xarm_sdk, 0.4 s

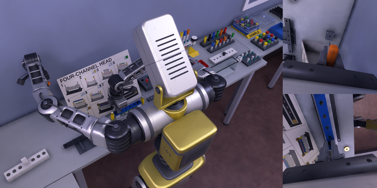R 351 67 130, 0 0 -100, -100 -3 0, 9. L 594 352 207, 0 0 -100, 100 3 0, 15. Base. Camera -383 428 1216, 54 -37 -76, -53 -84 3
right.set_servo_cartesian([350.7, 66.8, 130.2, -179.9, 0.1, -88.1])
right.set_gripper_position(67)
left.set_servo_cartesian([594.1, 352.1, 206.5, -180.0, 0.1, 91.7])
left.set_gripper_position(116)
base.move(0.0, 0.0, 0.0)

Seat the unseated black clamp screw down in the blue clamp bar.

right.set_servo_cartesian([350.6, 66.0, 134.0, -179.9, 0.1, -88.1])
right.set_gripper_position(0)
left.set_servo_cartesian([594.1, 352.0, 206.7, -180.0, 0.1, 91.7])
left.set_gripper_position(2)
base.move(0.1, 0.0, 0.0)
